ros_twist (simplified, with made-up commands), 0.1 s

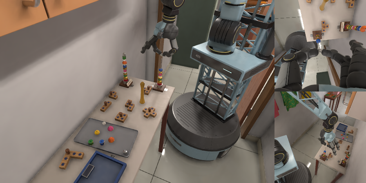R 453 -84 926, 5 -9 -100, 43 -90 10, 8, tips 0 -17 158, 30 100 174, 0 14 160, -30 100 174. Base. Camera 1022 551 1357, -42 -65 -63, -84 55 -1

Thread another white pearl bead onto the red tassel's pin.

twist: {linear: {x: -0.014, y: -0.011, z: -0.008}, angular: {x: -0.01, y: 0.04, z: 0.11}}
gripper: {position: 0.000}
thumb: {thumb_x: 0.000, thumb_y: 0.000, thumb_z: 0.000}
index: {index_x: 0.000, index_y: 0.000, index_z: 0.000}
middle: {middle_x: 0.000, middle_y: 0.000, middle_z: 0.000}
ring: {ring_x: 0.000, ring_y: 0.000, ring_z: 0.000}
cmd_vel: {linear: {x: 0.000, y: 0.000}, angular: {z: 0.00}}
